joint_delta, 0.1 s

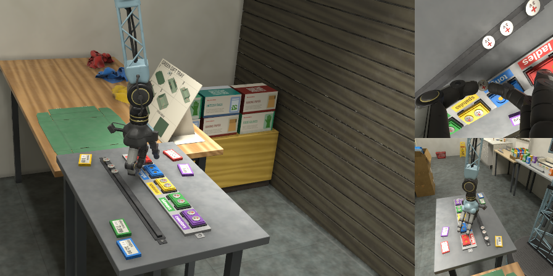R joints 24 71 0 99 10 9 -68, 624 -239 41, 3 2 -100, 82 57 3, 17, tips 0 -22 158, 30 112 168, 0 18 160, -30 114 165. Torso joints 878. Camera -317 -1491 846, 65 65 -39, 73 -68 10

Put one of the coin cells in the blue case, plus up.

R474517479431536553545485t500502499i500505496m500497499r500497502
